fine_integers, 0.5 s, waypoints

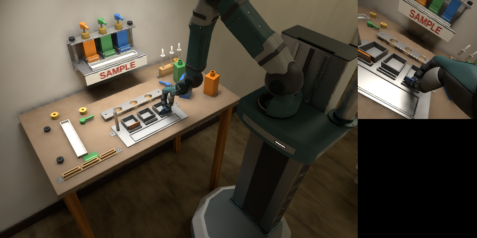R 203 -439 895, 23 1 -97, -5 -100 -2, 0, tips 15 41 124, 21 54 125, 4 55 125. Base. Camera 769 364 1720, -46 -58 -67, -79 61 2
20306,-43853,89451,-31072,802,-3684,0,1532,4052,12388,2132,5408,12537,408,5549,12521,0,0,0

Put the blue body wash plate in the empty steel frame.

20308,-43873,88905,-31080,800,-3692,22,1673,4793,12128,2089,4767,12268,431,5159,12349,-19,0,1
